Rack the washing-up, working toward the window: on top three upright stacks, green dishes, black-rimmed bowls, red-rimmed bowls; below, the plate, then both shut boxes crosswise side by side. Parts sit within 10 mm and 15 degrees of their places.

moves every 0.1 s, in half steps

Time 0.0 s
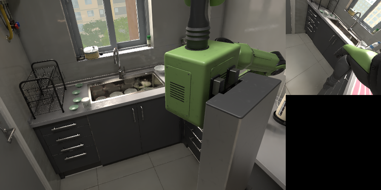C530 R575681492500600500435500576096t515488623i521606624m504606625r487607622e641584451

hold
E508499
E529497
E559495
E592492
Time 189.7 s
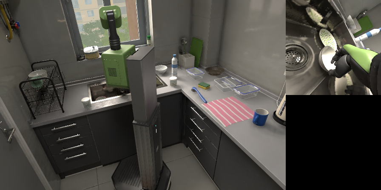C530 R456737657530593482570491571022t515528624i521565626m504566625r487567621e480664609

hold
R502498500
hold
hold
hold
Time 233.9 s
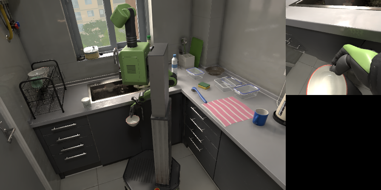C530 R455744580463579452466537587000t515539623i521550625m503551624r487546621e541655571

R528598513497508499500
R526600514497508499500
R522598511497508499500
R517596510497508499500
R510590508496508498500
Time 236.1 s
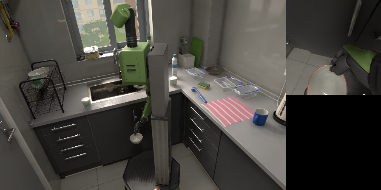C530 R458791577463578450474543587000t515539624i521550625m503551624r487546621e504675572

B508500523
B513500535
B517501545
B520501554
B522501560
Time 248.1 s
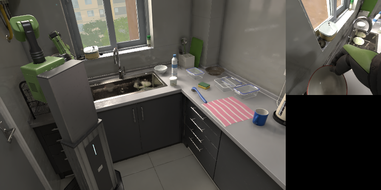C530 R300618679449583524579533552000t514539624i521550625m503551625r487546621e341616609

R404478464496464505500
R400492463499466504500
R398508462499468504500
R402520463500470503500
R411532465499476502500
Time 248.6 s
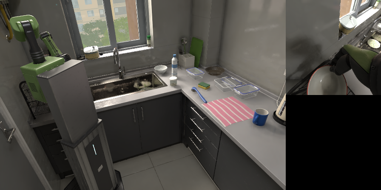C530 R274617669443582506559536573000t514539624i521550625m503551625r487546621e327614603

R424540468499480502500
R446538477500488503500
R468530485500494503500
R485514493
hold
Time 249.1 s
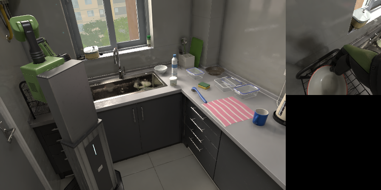C530 R262626663442581500550536578000t514539624i521550625m503551625r487546621e322618598

hold
hold
hold
R499498502
R499496502
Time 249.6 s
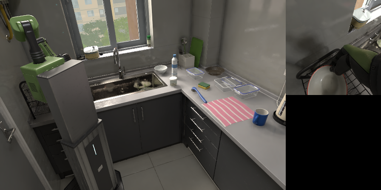C530 R262626663441581500550537578000t514539624i521550625m503551625r487546621e322617598

hold
hold
hold
R501504498499504502500
R504512495497510503500
R505526491496514505500
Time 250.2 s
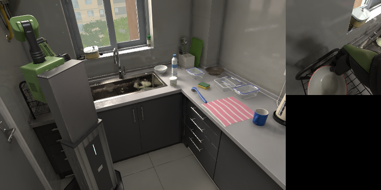C530 R262627663441581501553538576000t514539624i521550625m503551625r487546621e322618598

R505538491496516505500
R504538493497512503500
R501530496497506500500
R500522497
R500516497500502500500
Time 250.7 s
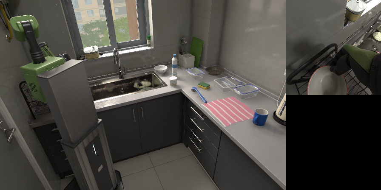C530 R263636662440580505559540570000t514538624i521550625m503551625r487546621e324624597

R500508497
hold
hold
R498498499t500520492i499485493m501496498r501496498
Rt500499500i500499500m500499500r500499500
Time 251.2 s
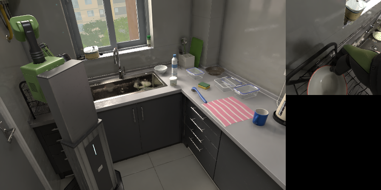C530 R263638662440580506559540570000t514538624i520550625m503551625r487546621e325626597

Rt500499500i501501500m500502500r500502500
Rt501499499i502503500m500503500r500503500
Rt501499499i501505500m500504500r499505500
R499500502t501494499i501510500m500510500r499513501
Rt501491500i500512500m500512500r501517499
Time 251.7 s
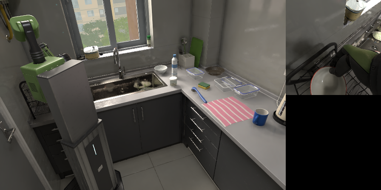C530 R263637662440580506559540570008t515533623i521556625m503557625r486553622e325625597

R500500500t500495500m500509500r501510499
Rt500499501r501506500
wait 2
Rm501500500
R500498500
R502492501
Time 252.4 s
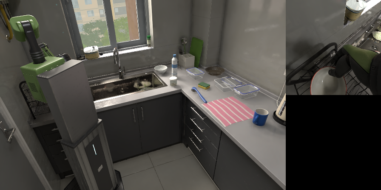C530 R263637662440580506559540570022t515528624i521565625m504566625r487566622e325625597

R505492504500502500500i500501501
R508498509500504500500
R509504514500506500500
R509504514500506500500
R508508509500504500500
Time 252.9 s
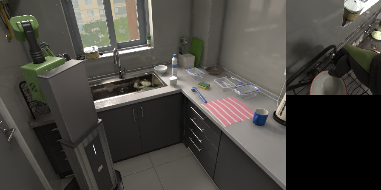C530 R265637665440579507561540568022t515528624i521566626m504566625r487566622e325624598

R505512504
R502512501500502500500
R500510500
hold
hold
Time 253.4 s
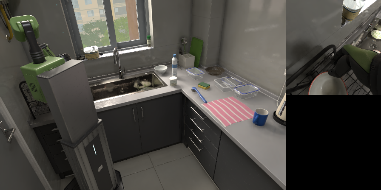C530 R265639665440579508562540567022t515528624i521566626m504566625r487566622e326625598

R502492501
R503476503
R509454505502498501500
R516434503
R528432495506502502500
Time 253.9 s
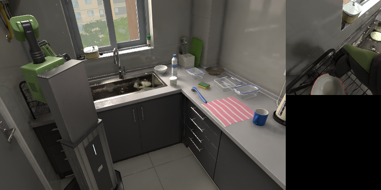C530 R267630666439579508562540568022t515528624i521566626m504566625r487566622e326621599

R541454480513510506500
R550484467519516509500
R555508458522520511500
R557526449521524516500
R560538443521524518500
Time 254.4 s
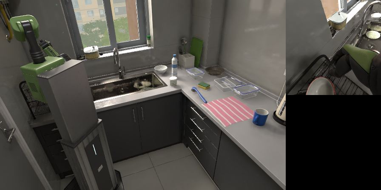C530 R280627658436570531569535564022t515528624i521566626m504566625r487566622e339636599

R562544438520524520500
R566550433516522522500
R566554430510520522500
R563556428507518522500
R557560425500516521500
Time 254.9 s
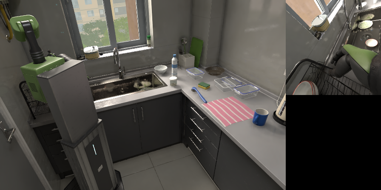C530 R298639641432551552573540555022t515528624i521566626m504566625r487566622e366651593

R553562424496514520500
R547566424491512516500
R543568426487510512500
R539570428482508508500
R536572428480506504500
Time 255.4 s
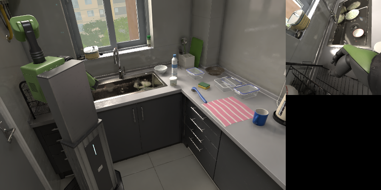C530 R311656622431546555571555543022t515528624i521566626m504566625r487566622e386659583

R533574431479504500500
R531576431476504497500
R528576431476504495500
R529574433474504493500
R531572431474504490500
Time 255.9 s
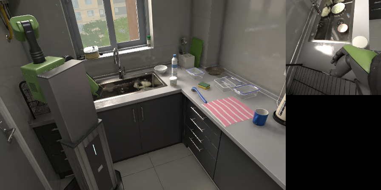C530 R320676603434559547574561528022t515528624i521566626m504566625r487566622e395666566

R535570430474504490500
R539566428474504490500
R542562428477504490500
R547558427475504489500
R553552427476506487500
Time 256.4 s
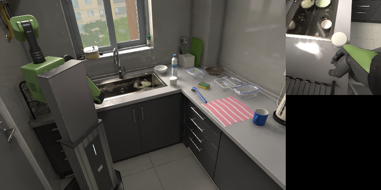C530 R331694584442574534580559511022t515528624i521566626m504566625r487566622e403669547

R559544426478506486500
R565538429481506486500
R569538433480506483500
R572540438482504481500
R574542445483504477500
